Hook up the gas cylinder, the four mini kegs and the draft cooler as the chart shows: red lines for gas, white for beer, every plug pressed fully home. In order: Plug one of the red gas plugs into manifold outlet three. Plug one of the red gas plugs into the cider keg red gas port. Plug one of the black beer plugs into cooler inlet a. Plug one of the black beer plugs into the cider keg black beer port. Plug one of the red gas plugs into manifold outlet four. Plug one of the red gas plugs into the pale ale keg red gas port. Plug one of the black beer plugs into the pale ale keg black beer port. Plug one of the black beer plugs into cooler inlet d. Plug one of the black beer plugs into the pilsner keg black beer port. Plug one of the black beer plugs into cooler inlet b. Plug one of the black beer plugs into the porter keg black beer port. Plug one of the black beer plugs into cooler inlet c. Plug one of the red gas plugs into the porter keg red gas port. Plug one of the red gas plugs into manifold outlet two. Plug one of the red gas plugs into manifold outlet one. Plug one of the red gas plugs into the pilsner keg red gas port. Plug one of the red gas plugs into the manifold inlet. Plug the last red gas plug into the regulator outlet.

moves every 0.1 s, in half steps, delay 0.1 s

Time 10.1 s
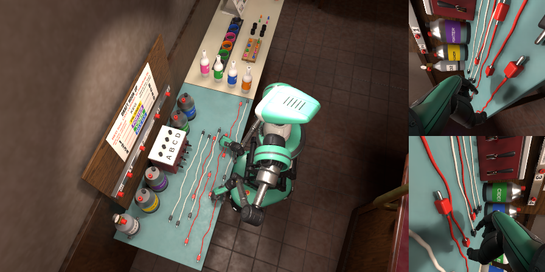C564 R520953466515570569402500521029t515516624i515577625m506543574r490540566l478539559e586920496 L502953355487571431598499481029t515484624i516423625m506457574r490460566l479461560e547866314

B513492463
B509494474
B505497486
hold
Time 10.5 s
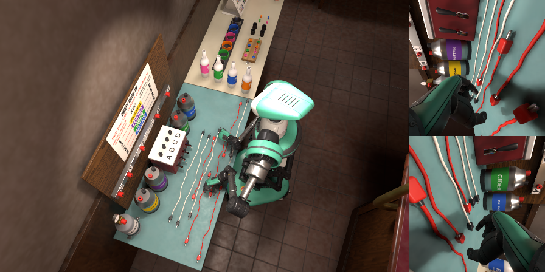C564 R520953477522570568405500530029t515516624i515577625m506543574r490540566l478539559e588920501 L491953368481571432596499472029t515484624i516423625m506457574r490460566l479461560e529866325

hold
hold
hold
hold
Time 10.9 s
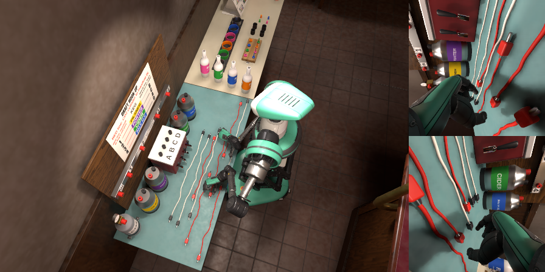C564 R520952477522570568405500530029t515516624i515577625m506543574r490540566l478539559e588920501 L491953368480571432596500471029t515484624i516423625m506457574r490460566l479461560e528866325

R505518502500496500500t500503500i500497500 L507520499500498500500t500496500i500502500
R511536500500492500500t500506500i500495500 L513540495500496500500t500494500i500505500
R513544501i500495500 L513546495
R507538499500496500500t500504500i500495500 L505538498499498502500t500495500i500505500
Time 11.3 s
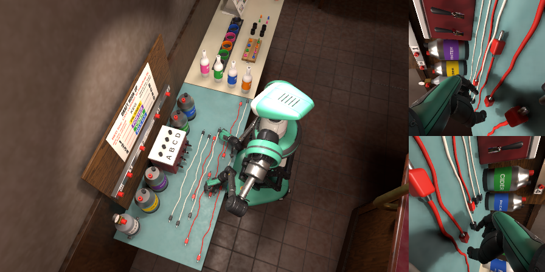C564 R521957477519570569404500527024t515520624i515574625m506543574r490540566l478539559e590920502 L492958368482571432596499473024t515480625i516426625m506457574r490460566l479461560e527869327

R502526501t500504500i500495500 L502528501t499496500i499505500
R500516500i500495500 L500518500t499496500i499505500
Rt500504500i500495500 L500508500t500496500i500505500
R502502501t500504500i500495500 L500502500t500495500i500505500
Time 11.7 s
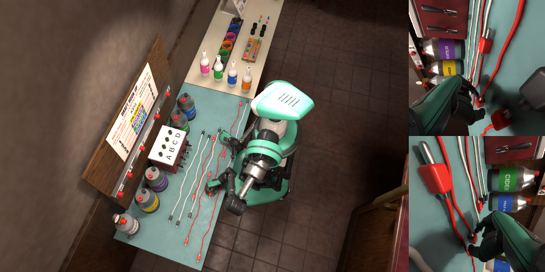C564 R522962477519570569404500526017t515524624i515569626m506543574r490540566l478539559e591920502 L493963368481570431597500474016t515475625i515431625m506457574r490460566l479461560e526873329

Rt500504500i500495500 Lt500495500i500505500
Rt500504500i500494500 Lt500495500i500505500
Rt500504500i500494500 Lt500495500i500506500
Rt499504500i500494500 Lt500495500i500506500
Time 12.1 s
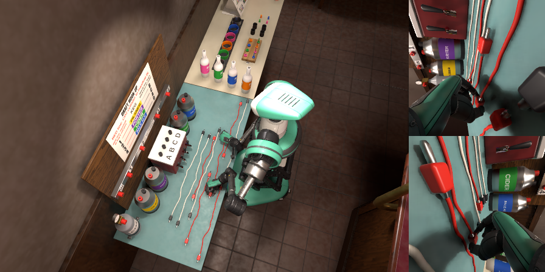C564 R522962477519570569404500526010t515528624i515563626m506543574r490540566l478539559e592920502 L493963368481570431596500474008t515470625i515436626m506457574r490460566l479461560e526873329

R500500500t499500500i500498500 Lt501493498i501508498l500500499
R498496499t501513496i502486495m500500498r500500499l501500499 L499496502t502479492i504521491m500500497r500500497l500500497
R495482496497502503500t503527489i505473487m500500497r500500497l501500497 L499480508498504499500t504466484i506532483l501500497
R492462494490502507500t505537482i508465480 L494460517498508499500t505463482i507534482m500500497r500500497
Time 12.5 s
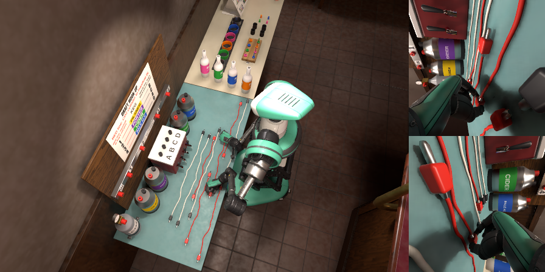C564 R522962477519570569404500526007t515529624i516559626m506544574r490540565l479539559e591920502 L493963368481570431596500474006t515468624i516439625m506456573r490460565l478461558e526873329

R478444501484506511500t505536483i507467481m500500497r500500497 L484438530497516497500t505463482i507534482m500500497r500500497l501499497
R461438513480510515500t505536483i507466481m500500497r500500497l501500498 L472424542495524496500m500500497r500500497
R441448533477512518500m500500497l501501498 L457418553494528495500i507534482m500500497r500500497
R431462550474512519500m500500497r500500497l501501498e484492530 L445418559493530497500m500500497r500500497l500500498
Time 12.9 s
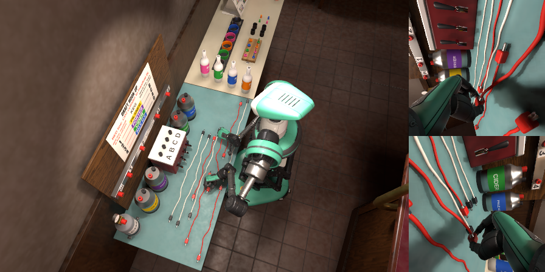C564 R516951478516579559405495532006t515531624i516559625m506544570r490540561l479539556e591920503 L488950375474569433592497461004t515467624i515439625m506456569r490460561l479460555e527868327

R425468561473512521500m500500497r500500497l500500498 L442420562493532497500
R425468561472512523500 L442422562494534495500m500500497r500499497l500500498
R430464559472512523500m500500497r500501497l500500498 L442422562494534495500
R437458557472512523500 L442420562494534495500m500500497l500499498
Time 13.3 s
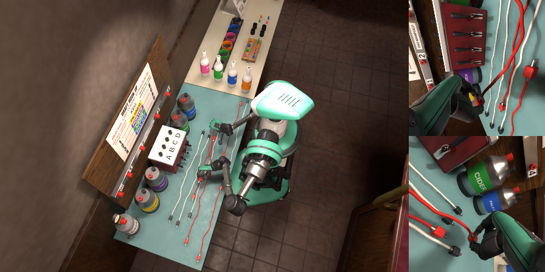C564 R501945489508590542410489541006t515531624i516559625m506544567r490540559l479540553e587918508 L476934387461567437581492442004t515467624i515439625m506456566r490460558l479460553e525863326

R442450555472512523500 L444418561494536495500
R448444553471512522500m500501497r499501499l500501499 L444418561494536495500m500499498r499499499e482474507
R455438552471512520500 L444418561493536497500
R460432550473512521500 L446416561493538497500
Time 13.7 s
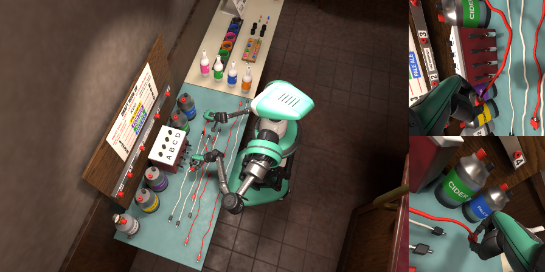C564 R489935499497597522416485551006t515531624i516559625m506545564r490541557l479541552e585917511 L464918400449565444564486424005t515467624i515439625m506456563r490459557l478459551e522859328

R465428548473512521500r500502499l500501499e485494515 L447416560494538495500r500498499l500499499
R471420546472512523500 L447416560494538495500
R473416545472514523500 L445416559494536495500
R476414544472514523500 L445416559494536495500
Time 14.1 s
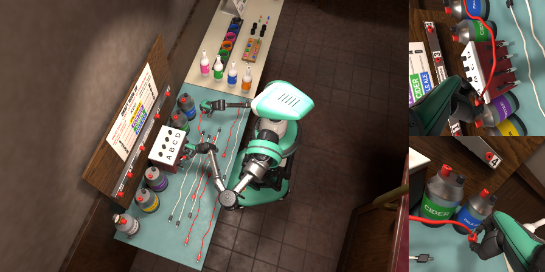C564 R482921508483599504423484561006t515531624i516559625m506545563r490543556l478542551e582915514 L453901412438565456542480411005t515467624i515439625m507455563r490457556l478458551e517856331

R476416544473512521500 L444418561494536495500
R477416542473512521500 L444418561494536495500e459474543
R475418537473512521500e464484508 L444420562494536495500e458472549
R470424528471512520500e464478521 L444424567493534497500e457472557
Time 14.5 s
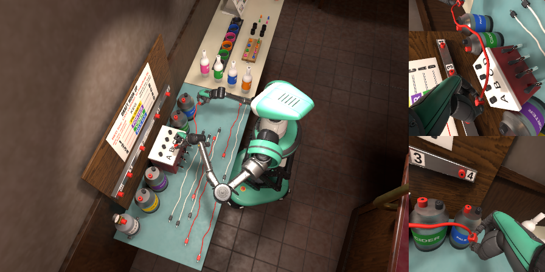C564 R476903516469594488431486571006t515531624i516559625m506545563r490543556l478542551e577914514 L441885425431565469518474405005t515467624i515439625m507455563r490457556l478458550e509852339

R457442507471512520500e463476519 L450436578493534497500
R445460482473514521500e465480509 L456448590495534498500
R434482455473512521500e467484501 L464468600495532496500
R430496436477510518500e469480506 L472484608495528498500
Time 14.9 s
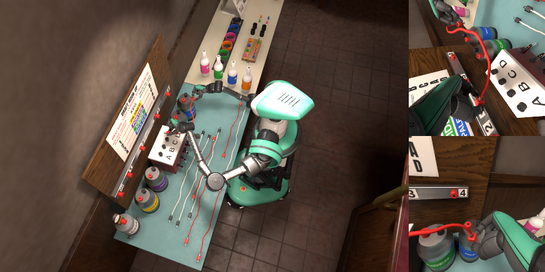C564 R466892515454585474439491579006t515531624i516559625m506545563r490543556l478542551e569909517 L431873442427566483495470405005t515467624i515439625m507455563r490457556l478458550e500847352

R429508429477510516500e468480503 L479496611495526498500
R432510430480510515500e468478503 L483502606496524498500
R442510439483508514500e471478507 L487506593496520498500
R453506448486506511500e475482502 L491506575498516499500
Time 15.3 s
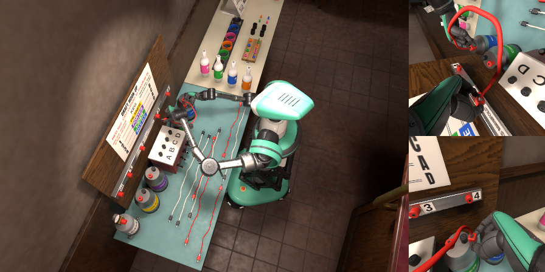C564 R451893501443575465445498584006t515531624i516559625m506545563r490543556l478542551e563905517 L426872464427568494478467408005t515467624i515439625m507455563r490457556l478458550e493845372

R468506464490504509500e482488496 L494506552498510499500
R478504475493502506500e488494497 L498506534498508499500
R490502487e496496500 L499502517
hold
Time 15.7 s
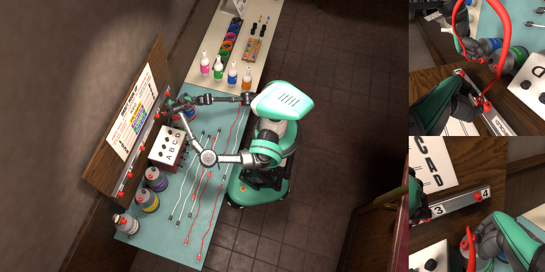C564 R445894494439569462448500585006t515531624i516559625m506545563r490543556l478542551e558903517 L425873474427568498470466411005t515467624i515439625m507455563r490457556l478458550e491845384

R500498500 L500500500
hold
hold
hold
hold
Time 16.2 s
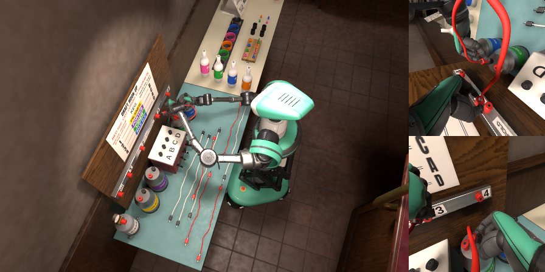C564 R445894494439569462448500585006t515531624i516559625m506545563r490543556l478542551e558902517 L425874475427568498470466411005t515467624i515439625m507455563r490457556l478458550e491845385

R502498501
hold
hold
Rt506536483
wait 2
R488500492e489488506 L498512495
R476500485e478478510 L495528491
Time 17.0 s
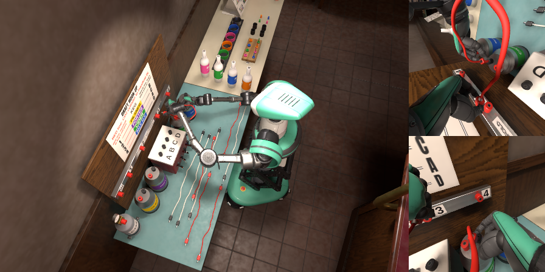C564 R445894494439569462448500585006t515531624i516559625m506545563r490543556l478542551e558902517 L425874475427568498470466411005t515467624i515439625m507455563r490457556l478458550e491845385

R466504478e471476502 L492540488
R464506477501500498500e470476498 L492542488
R470508480e477478498 L494534489
R482510487e486482502 L494522493501500503500
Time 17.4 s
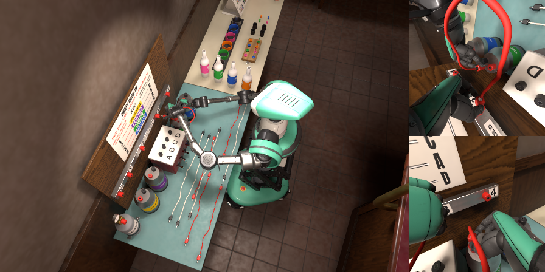C564 R438895490439570462448500585006t515531624i516559625m506545563r490543556l478542551e553898518 L423882472427568498470466411005t515467624i515439625m507455563r490457556l478458550e491848383

R492512494 L492510499
R498512499 L489504504
R500514500 L486500507
R502516501 L486498507
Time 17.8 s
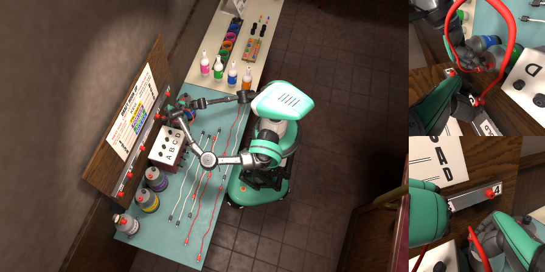C564 R436898489439570462448500585006t515531624i516559625m506545563r490543556l478542551e551896518 L421884472426568498471466411005t515467624i515439625m507455563r490457556l478458550e491850383

R500518500 L487498505
R500518500 L488498503
R501514498
hold
